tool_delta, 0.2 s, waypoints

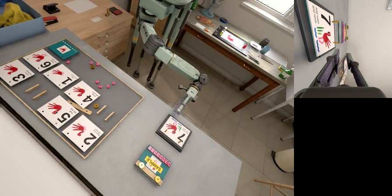R 364 657 402, -56 31 -77, -18 -95 -26, 20. Base. Camera 1554, 21 80 55, 97 -26 0

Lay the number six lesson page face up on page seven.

R447515512506499500500 B500500500
